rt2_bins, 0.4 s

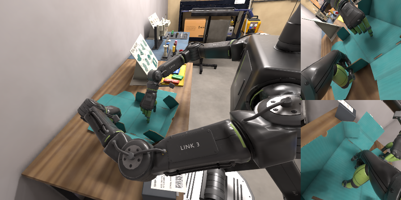R 449 -15 17, 0 0 -100, 0 100 0, 51, tips 15 2 124, 15 92 126, 6 44 74, -10 40 66, -21 39 60. L 587 129 46, 9 1 -100, 0 100 1, 0, tips 18 -37 105, 20 -51 106, 6 -44 73, -10 -40 64, -21 -39 58. Base. Camera 204 490 592, 34 -70 -63, -92 -40 -5

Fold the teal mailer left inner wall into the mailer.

0 128 128 128 128 128 128 160 128 128 128 128 128 128 128 128 128 128 128 128 128 128 128 95 124 143 128 117 128 254 128 123 125 129 132 126 128 128 125 128 128 125 129 128 126 128 128 128
